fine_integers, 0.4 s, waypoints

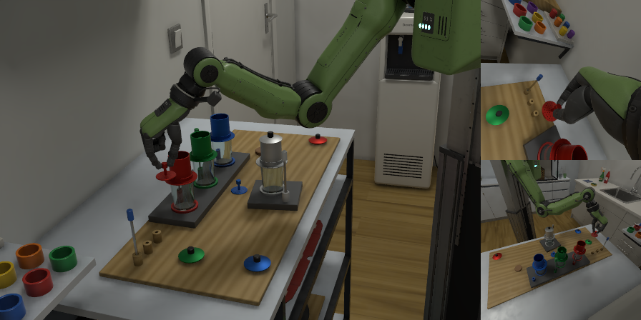R 627 -253 210, -1 -10 -99, 99 -15 0, 1, tips 15 35 124, 16 58 125, 7 44 67, -10 41 59. Base. Camera 959 793 709, -40 -81 -42, -88 47 -6
62742,-25321,20999,23296,19990,-1184,134,1535,3485,12433,1579,5843,12539,654,4395,6656,-999,4143,5920,0,0,0

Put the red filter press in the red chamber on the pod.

57776,-32517,23139,26131,16377,-1391,0,1609,4132,12255,1663,5208,12358,646,4387,6634,-997,4146,5912,-3,0,-1
